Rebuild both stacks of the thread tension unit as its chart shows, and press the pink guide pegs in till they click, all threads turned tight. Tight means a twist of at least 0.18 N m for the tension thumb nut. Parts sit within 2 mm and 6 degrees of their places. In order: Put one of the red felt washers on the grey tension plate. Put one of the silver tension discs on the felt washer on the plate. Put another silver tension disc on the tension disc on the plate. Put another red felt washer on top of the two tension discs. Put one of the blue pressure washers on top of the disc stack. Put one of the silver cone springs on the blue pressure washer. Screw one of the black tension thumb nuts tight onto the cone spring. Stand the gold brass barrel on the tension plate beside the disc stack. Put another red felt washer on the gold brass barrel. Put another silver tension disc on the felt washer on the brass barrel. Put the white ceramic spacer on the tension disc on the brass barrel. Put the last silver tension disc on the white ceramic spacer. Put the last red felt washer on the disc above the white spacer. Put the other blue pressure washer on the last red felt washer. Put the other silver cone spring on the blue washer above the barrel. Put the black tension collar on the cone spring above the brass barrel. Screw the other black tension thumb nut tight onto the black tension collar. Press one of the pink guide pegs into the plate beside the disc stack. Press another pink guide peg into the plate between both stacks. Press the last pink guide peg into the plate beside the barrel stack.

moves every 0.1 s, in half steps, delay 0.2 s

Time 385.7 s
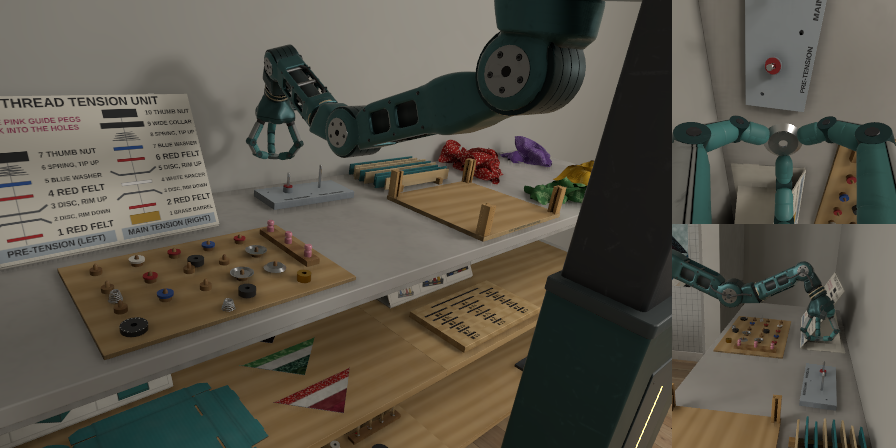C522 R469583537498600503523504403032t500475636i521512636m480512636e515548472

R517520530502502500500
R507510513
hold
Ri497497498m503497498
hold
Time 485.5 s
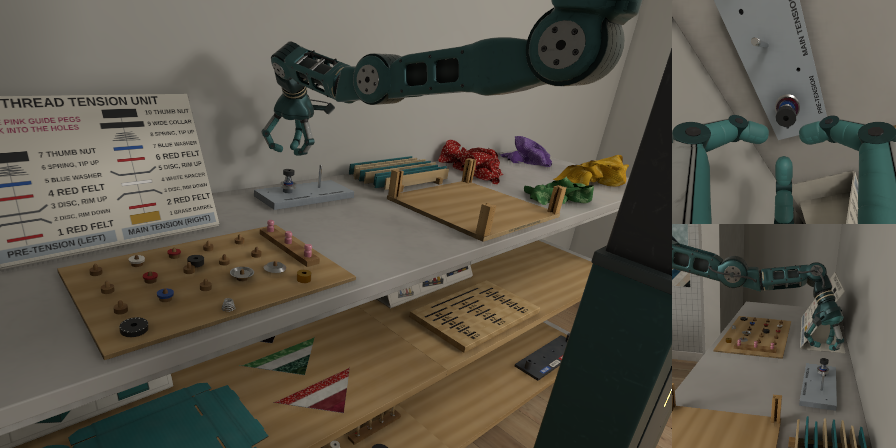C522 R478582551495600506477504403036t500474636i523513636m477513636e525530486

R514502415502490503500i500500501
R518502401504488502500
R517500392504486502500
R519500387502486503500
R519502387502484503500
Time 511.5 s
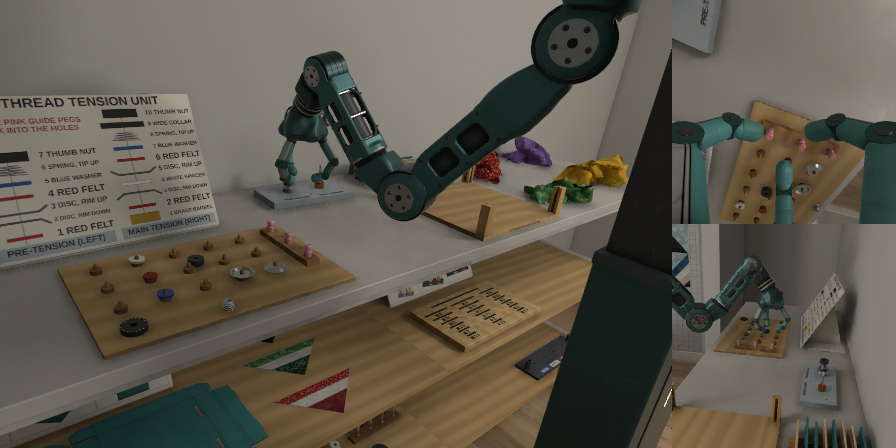C522 R488582491499600501552502414047t500468636i527516636m472516636e539571456

R485500388497478499500
R485500388499478498500
R485506388499476498500
R485518397499478498500
R489552427497484499500
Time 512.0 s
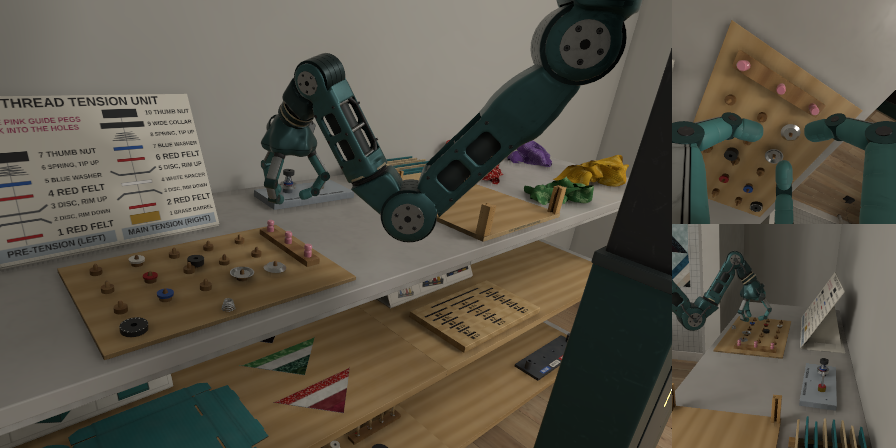C522 R484583461500600501567501426047t500468636i527516636m472516636e539575441

R495584464
R500586488
R501566497
R500536500
hold
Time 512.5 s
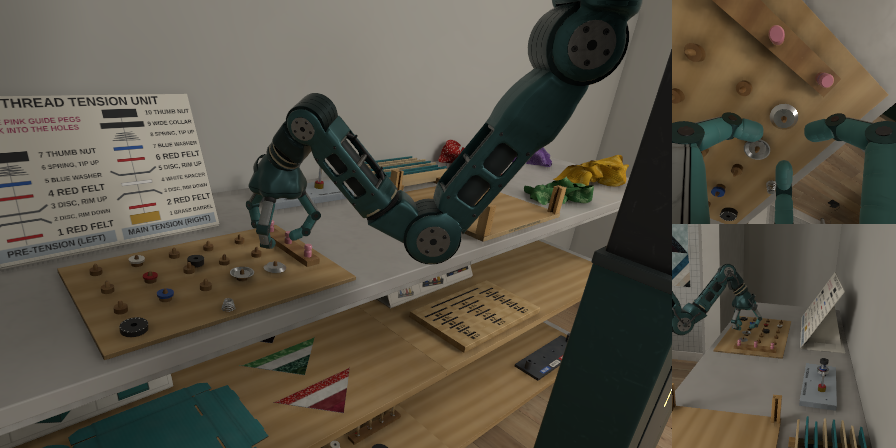C522 R482599448501600500574500433047t500468636i527516636m472516636e547580433

hold
hold
hold
R501514502
R501530502
R500540500
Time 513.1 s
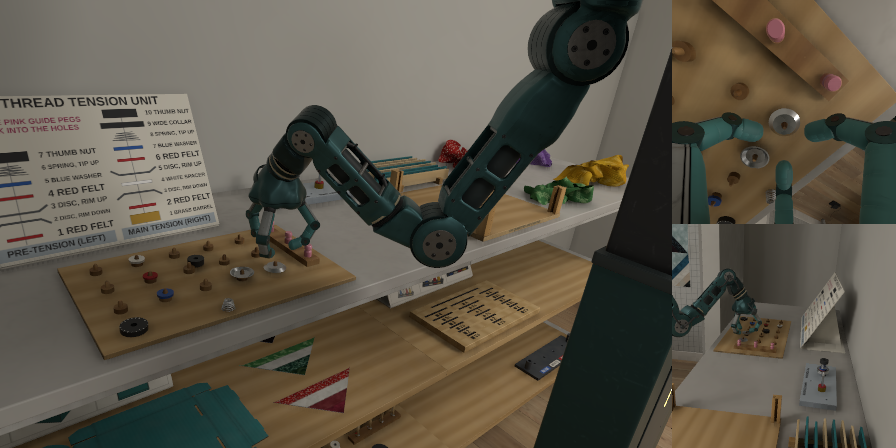C522 R482602448500600500574500433047t500468636i527516636m472516636e549581433

R500538500
R500530500
R500518500
hold
R500504500
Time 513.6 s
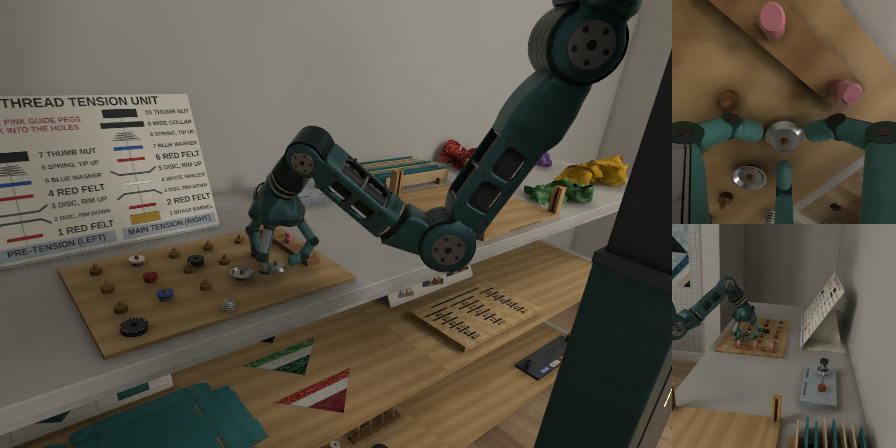C522 R482610448500600500574500433047t500468636i527516636m472516636e553583433

hold
Rt500504500i496498500m504498500
hold
Ri496498500m504498500
Rt500505500i496498500m504498500
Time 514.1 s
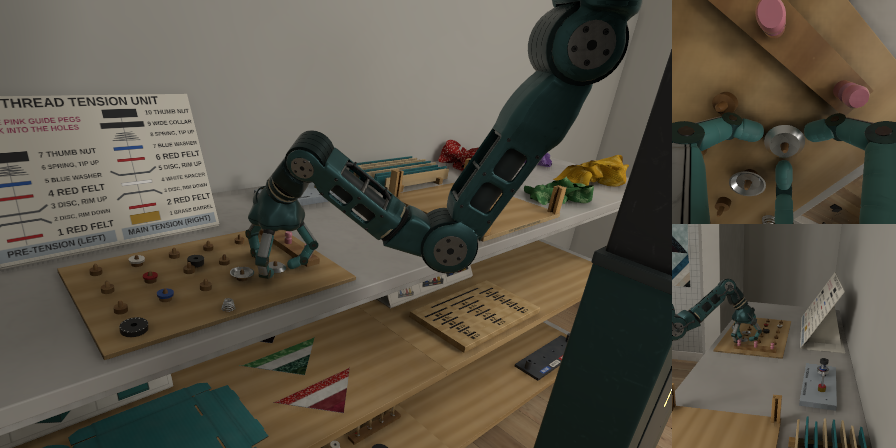C522 R482612448500600500574500433045t500469636i527515636m473516636e554583433

Ri496498500m504498500
Ri496498500m504498500
Rt500499500i498499499m501499499
Rt500501499i496498498m504498498
R500502500
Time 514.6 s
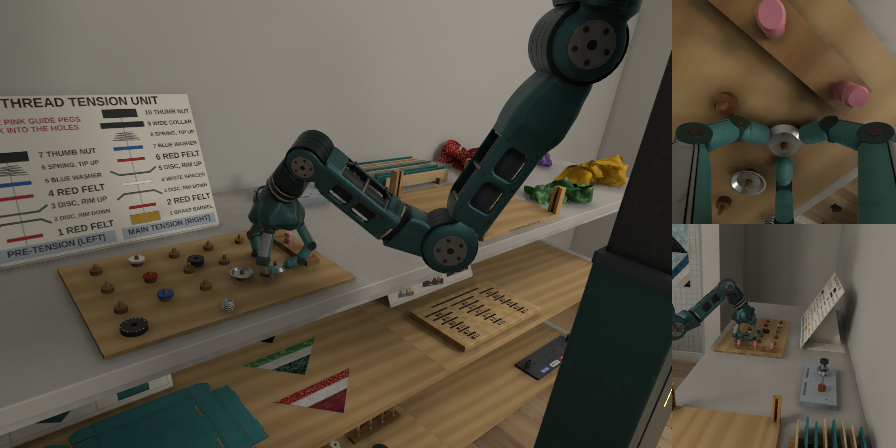C522 R482611448500600500574500433034t500475636i522513636m478513636e554583433

Rt500503499i496498498m504498498
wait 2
R500490500t500502499
R500476500
R500456500
R500440500
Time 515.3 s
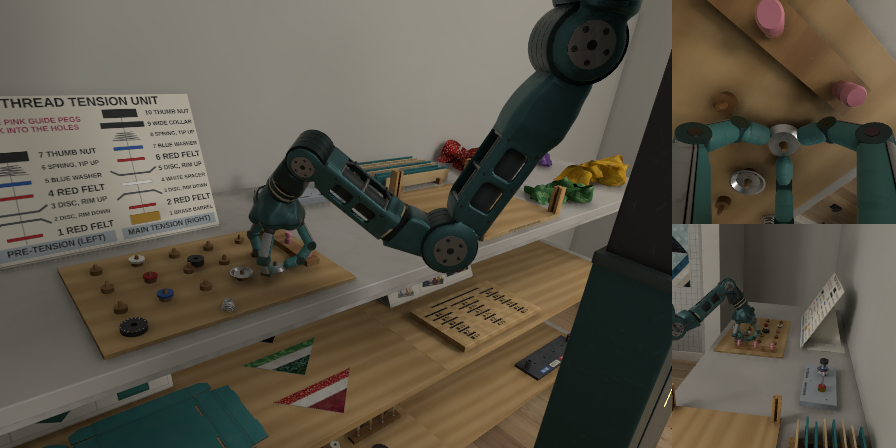C522 R482611448500600500574500433032t500475636i521512636m479512636e554583433

R500416500
R500402504
R503406528500504500500
R506426557502510499500
R512458586501516497500
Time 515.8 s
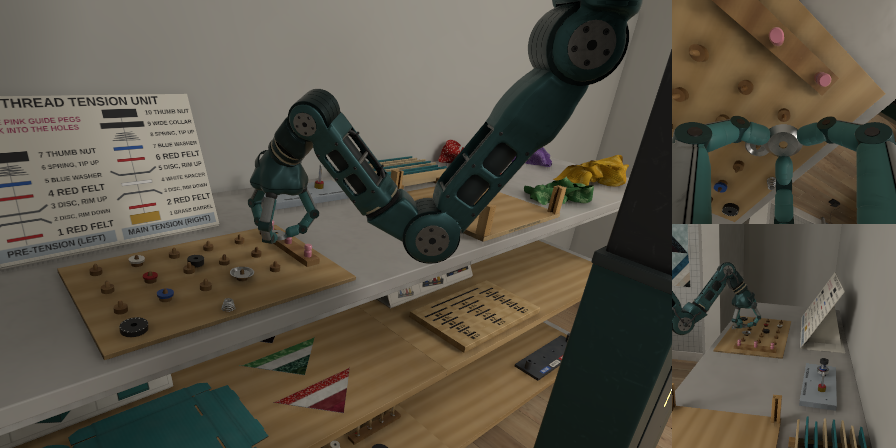C522 R482593448499600500574500433032t500475636i520512636m479512636e545579433

R515486603499520498500
R514498610500522500500
R515500612500520500500
R514500610500520500500
R514500610502518499500
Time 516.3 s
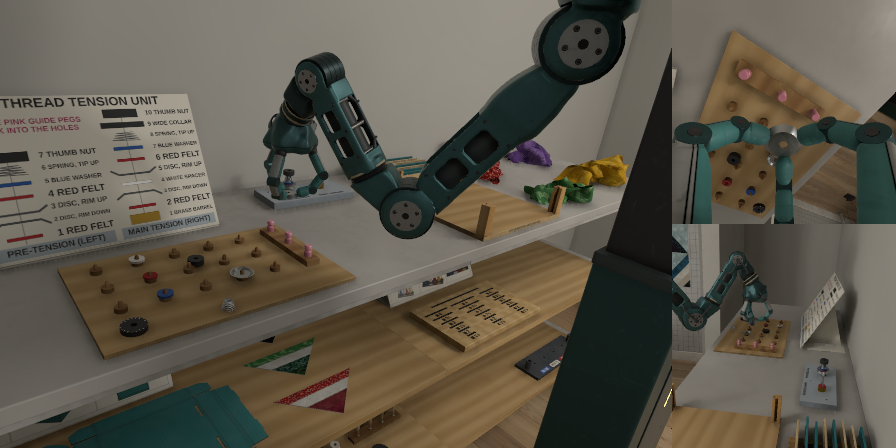C522 R485582470500600500563500422032t500475636i520512636m479512636e538574445

R514500610503518501500
R516500609501516502500
R516500609501514502500
R514498610503514501500
R514498610502514499500
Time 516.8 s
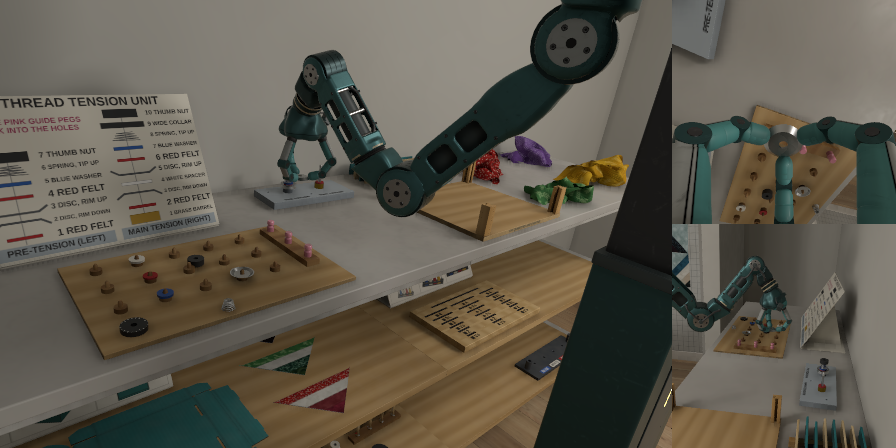C522 R489583500500600499549499413032t500475636i520512636m479512636e539570460

R514500610500512500500
R514500610501512502500
R514500610503510501500
R514498610503508501500
R513498608503508501500
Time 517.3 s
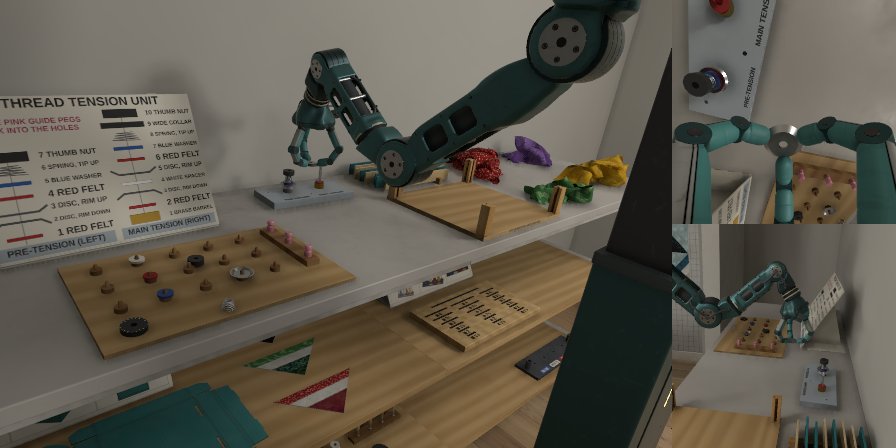C522 R493583529500600499539499408032t500475636i520512636m479512636e539561475

R513500608503508501500
R513500604501506502500
R510498587501504502500
R507498566
R502498534
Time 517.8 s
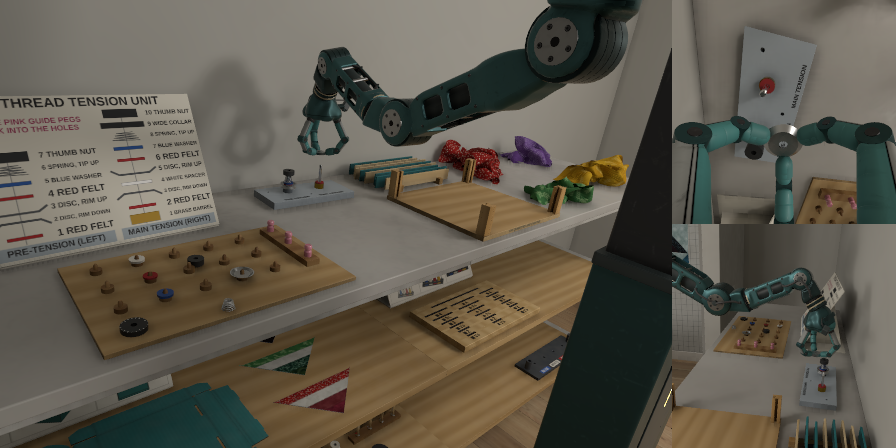C522 R497583558501600499532499405031t500475636i520512636m479512636e540544492

R499498510
R497500499503500501500
hold
hold
Re499508498
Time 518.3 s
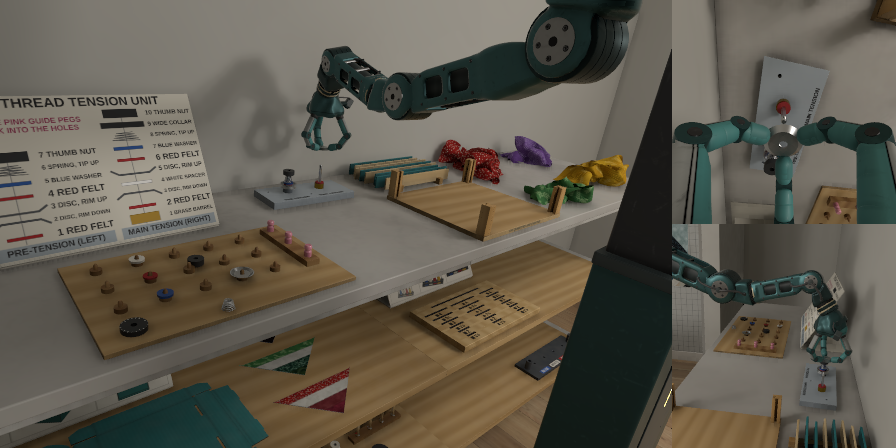C522 R498582567500600499531499405031t500475636i520512636m479512636e540535497

hold
R499498498e498514501
Re498518504
Re498524504
Re496520505
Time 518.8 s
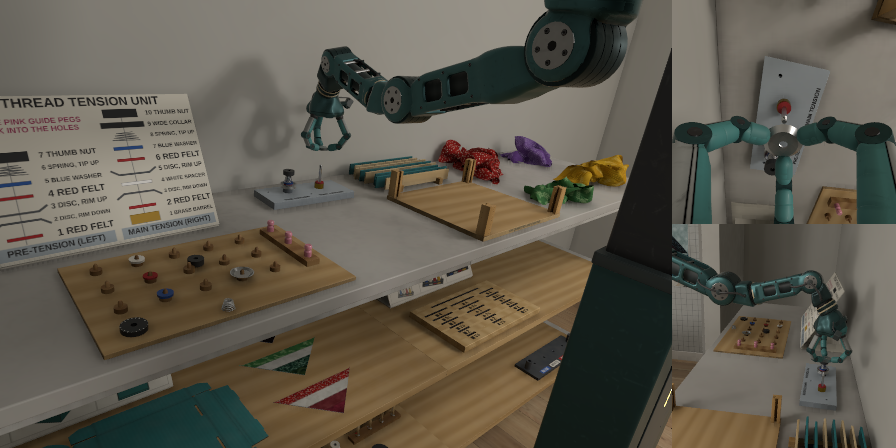C522 R498582567500600500531500405031t500475636i520512636m479512636e540537497

Re496520505
Re497520507
Re497520507
Re496518505
Re498514504
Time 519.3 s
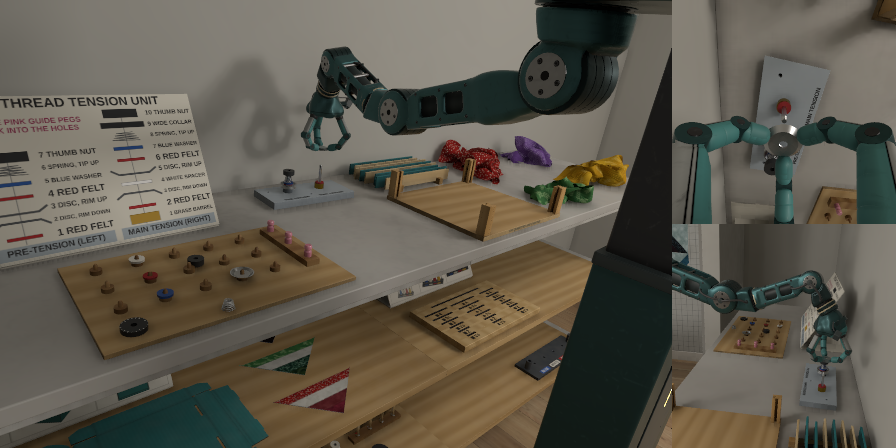C522 R498582567500600500531500405031t500475636i520512636m479512636e539543498

R500500500e498510504
hold
hold
hold
hold
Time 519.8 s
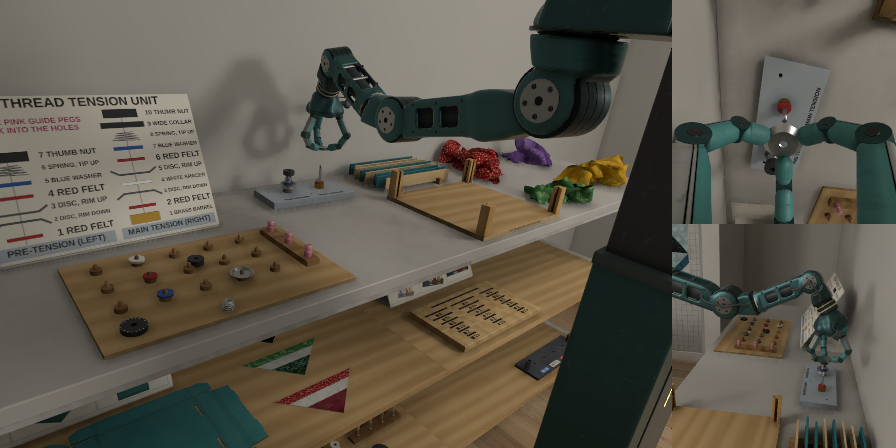C522 R498582567500600500531500405031t500475636i520512636m479512636e539546499

R500504500
R502514499
R502526499
R503532501
R501532502
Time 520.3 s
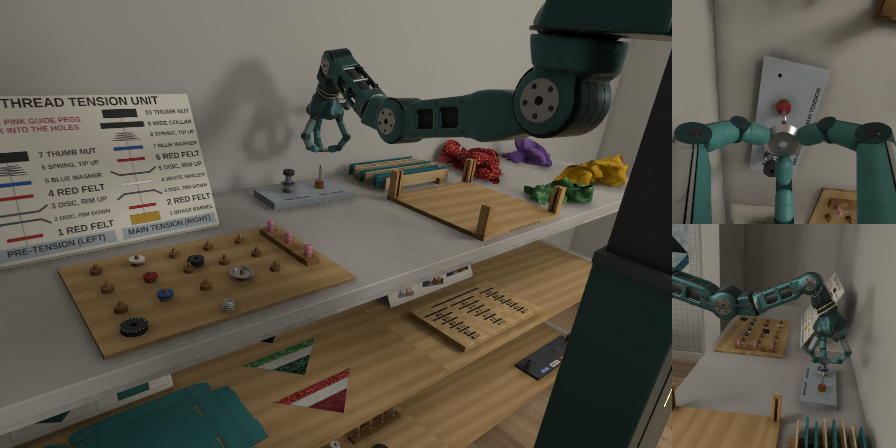C522 R498584567500600500531500405031t500475636i520512636m479512636e539547499

R500532500
R499532498
R499528498
R500524500
R500526500
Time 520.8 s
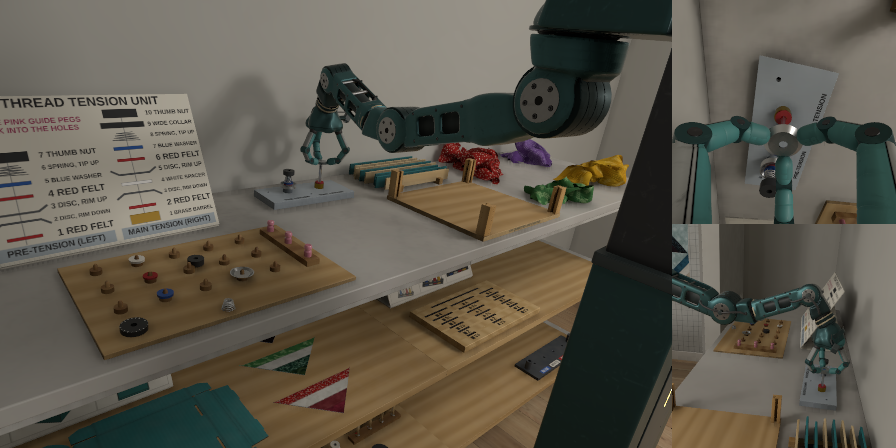C522 R498593567500600500531500405031t500475636i520512636m479512636e540551498

R500530500
R500532500
R500534500
R500534500
R502532499
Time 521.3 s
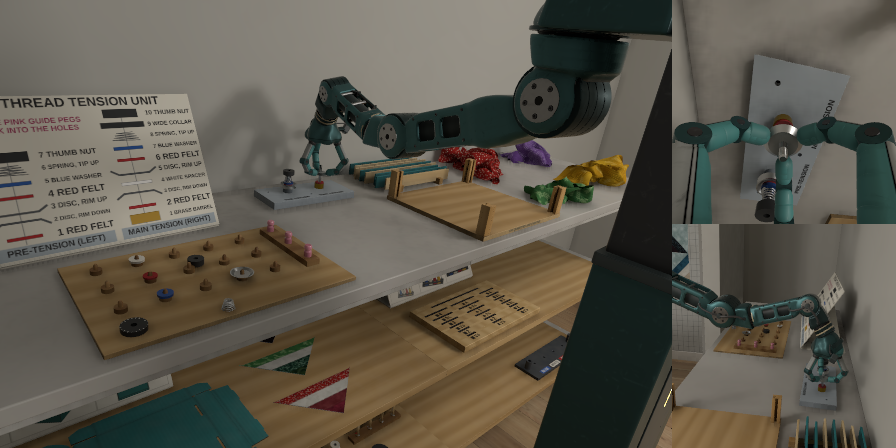C522 R498600567500600500531500405031t500475636i520512636m479512636e540554497

R500520500
R501510502
hold
hold
hold
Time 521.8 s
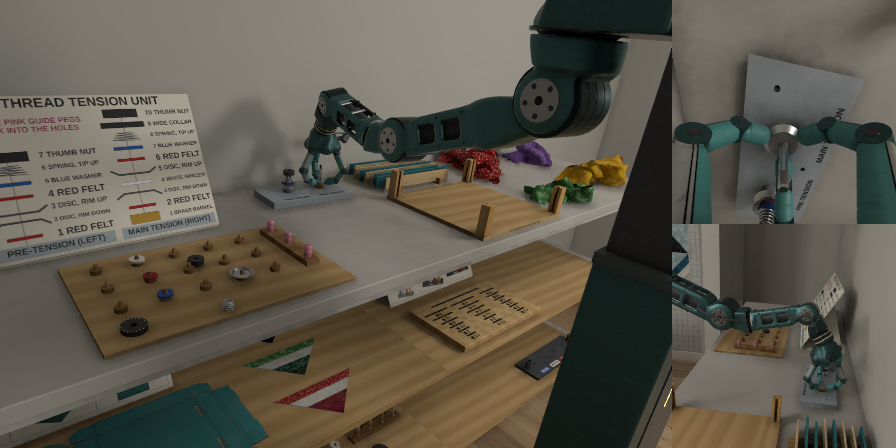C522 R498606567500600500531500405031t500475636i520512636m479512636e541556496

Rt500501499i498499499m502499499
Rt500500501i499500500m501500500
Rt500499500i501501500m499501500
Rt500498500i502501500m498501500
Rt500497500i503502500m497502500
Rt500496500i503502500m497502500
Rt500495500i505503500m496503500
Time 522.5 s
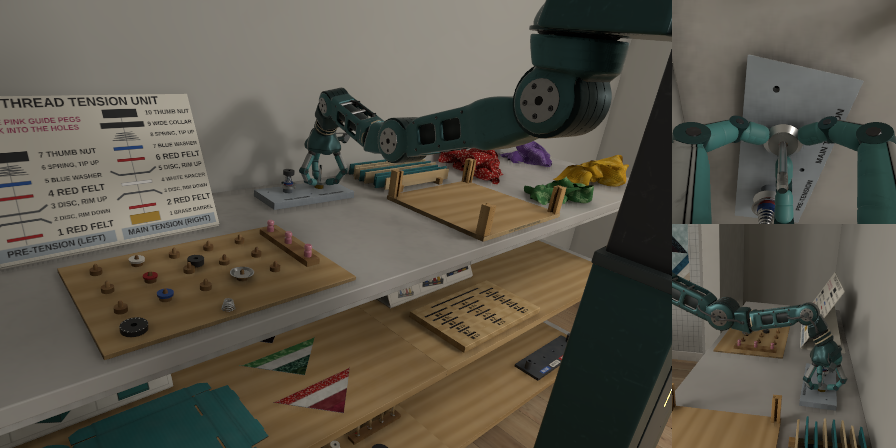C522 R498606567500600500531500405034t500474636i522512636m478513636e541556496

Ri504502501m496502501
Rt500498501i503502501
Rt500499501
R500486500
R500460500
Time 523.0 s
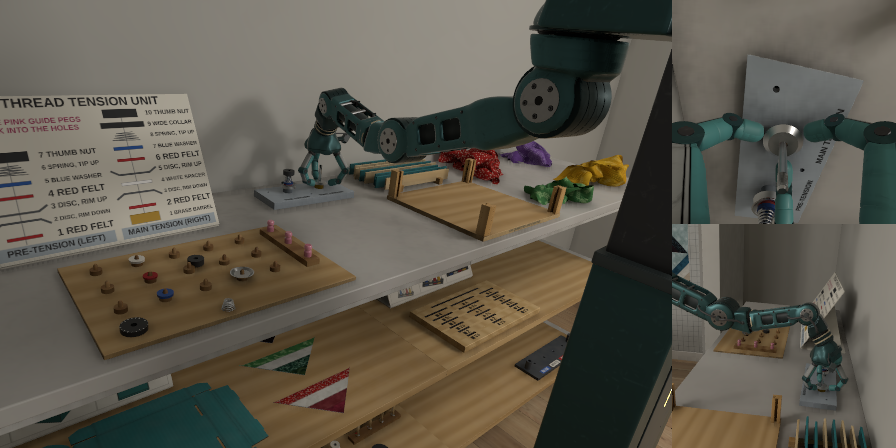C522 R498606567500600500531500405046t500469636i527515636m473516636e541556496

R500432500
R500410500
R500410500
R500424500
R492454486500498500500t500504500i496497500m504497500
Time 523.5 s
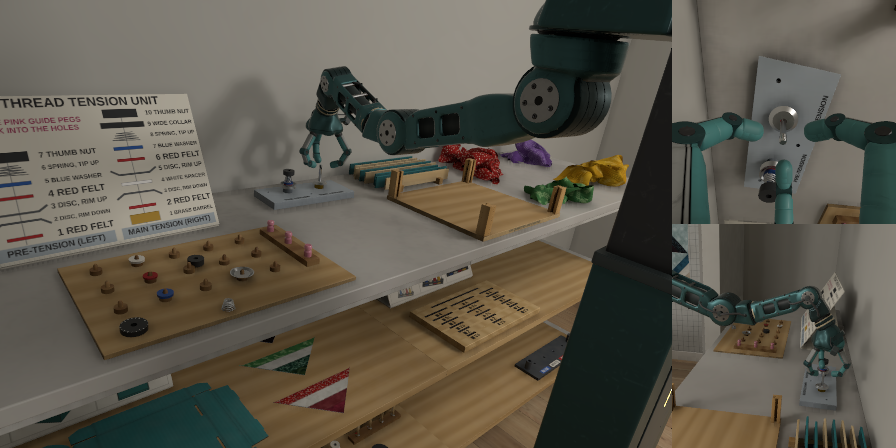C522 R498591567500600500531500405046t500468637i527516636m473516637e540552498

R478480467500494500500
R464498443499488498500t500504500i496497500m504497500
R451500422499484498500t500502499i499499499m501499499
R445500412500482500500t500504499i496498498m504498498
R443500408498480501500t500499500i499500500m501500500
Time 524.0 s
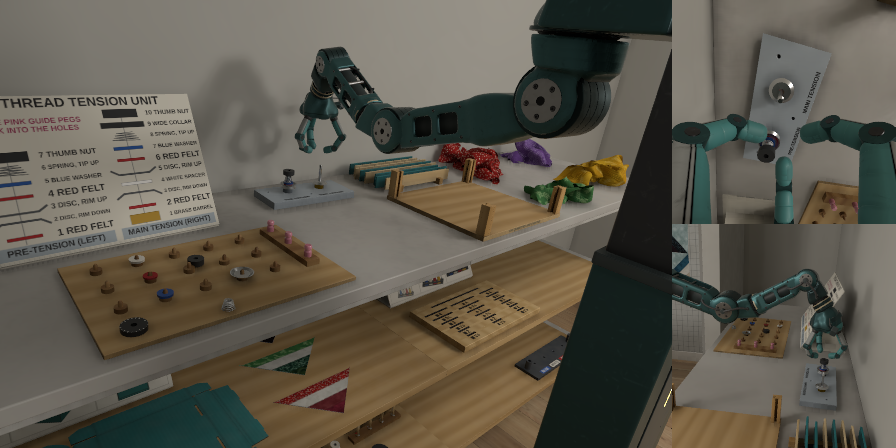C522 R493582559500600500537500407037t500472637i523513636m477513636e537551496

R446502409497480499500t500501499i497498499m503498499
R444500410499480498500t500500501i501500501m499500501
R444500410500478500500t500502500i498499500m502499500
R443500408498478501500t500501501i501501501m499501501
R443502408498478501500
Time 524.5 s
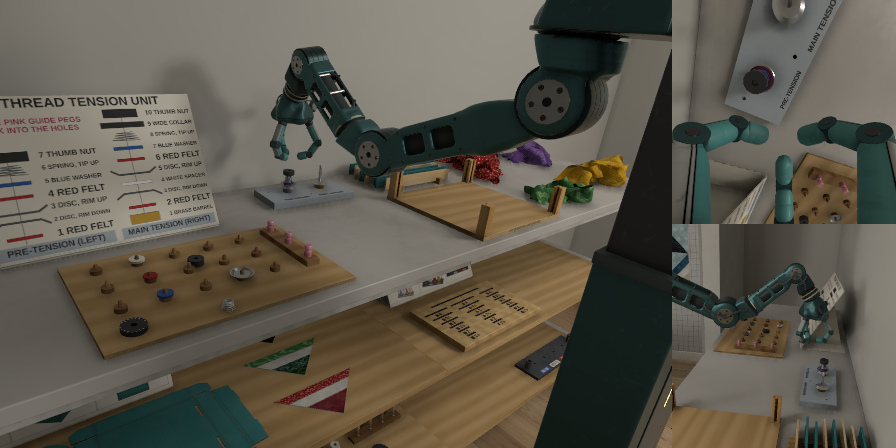C522 R478582534500600501553500415033t500474636i521512636m479512636e529561484

R443500408499478498500
R444500410499478498500
R444500410500478500500
R444500410498478501500
R444500410498478501500
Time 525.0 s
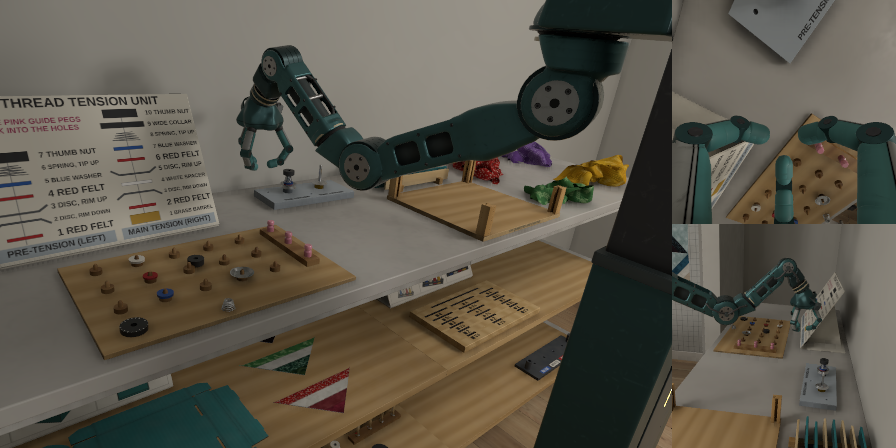C522 R463583510500600500569500428033t500475637i522512636m478512636e521564471

R444498410500478500500
R443500408500478500500
R443500408498480501500
R444500410498480501500
R444498410500478500500
